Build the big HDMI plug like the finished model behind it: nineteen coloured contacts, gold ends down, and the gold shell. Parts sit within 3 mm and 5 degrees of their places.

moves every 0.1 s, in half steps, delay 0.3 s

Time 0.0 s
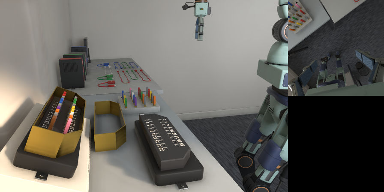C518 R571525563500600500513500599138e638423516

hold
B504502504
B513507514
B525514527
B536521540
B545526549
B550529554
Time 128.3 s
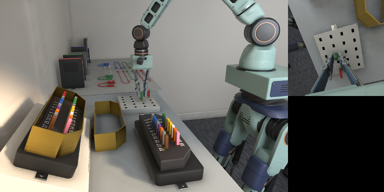C518 R493582512499600500402499480020e550447493

hold
hold
hold
R500496500
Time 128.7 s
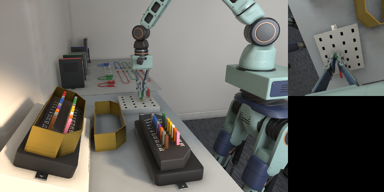C518 R493582512499600500402499480007e550447493

R500482500
R500464500e517482487
R500442500
R502426494
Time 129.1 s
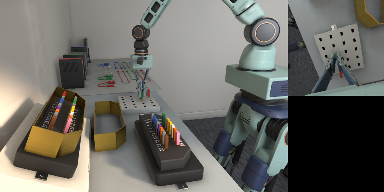C518 R493582512499600500402499480007e550447493

R507422468
R513432437
R518458411
R520484399
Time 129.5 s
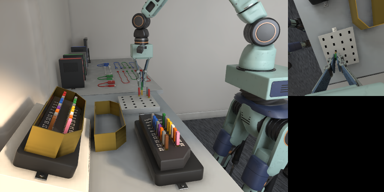C518 R494568511499600500402499480007e556441490

R520498393
R521500391
R522500389
R521500391
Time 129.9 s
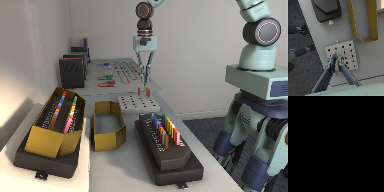C518 R498560491499600500402499480007e565435482

R521500391
R522500393e513498458
R522500393
R522500393
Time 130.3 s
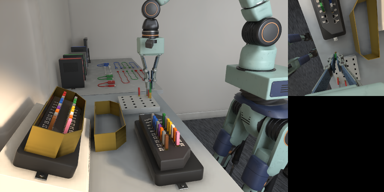C518 R503560466499600500402499480007e569433473

R520502393
R521508397
R516518423
R510526448
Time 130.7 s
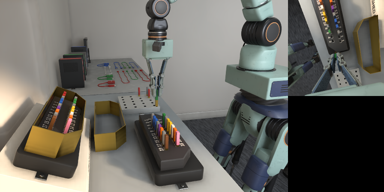C518 R508560443499600500402499480007e572432464

R504524476
R500518494
hold
hold
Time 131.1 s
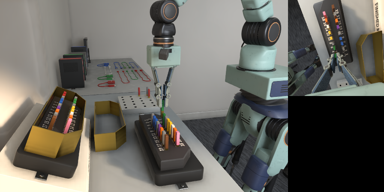C518 R512565428499600500402499480007e571435457

hold
R500508500
R500516500
R500528500
R500534500
